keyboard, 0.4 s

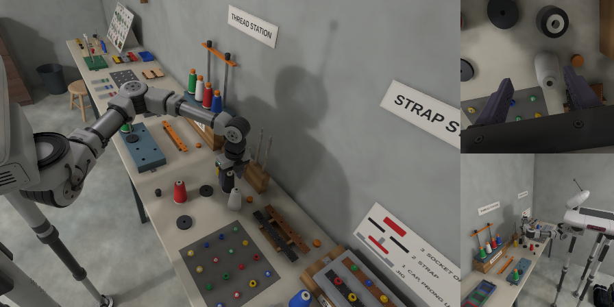R 53 690 634, -2 100 2, 84 1 54, 66. Base. Camera 830, 5 67 74, 100 -8 0

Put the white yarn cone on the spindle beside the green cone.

> d23 f12 s14 k1 l1
